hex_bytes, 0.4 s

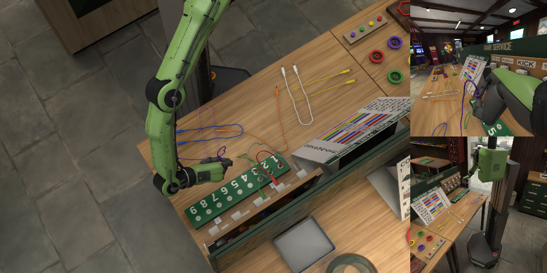R -32 1484 493, 33 73 60, 94 -26 -21, 1, tips 18 36 106, 19 58 108, 7 45 63, -10 43 55. Base. Camera 2512, -5 93 36, 100 6 0

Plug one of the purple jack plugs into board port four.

806803803800800800FF37FB7CD8207F782C81A800800800800800800800800800
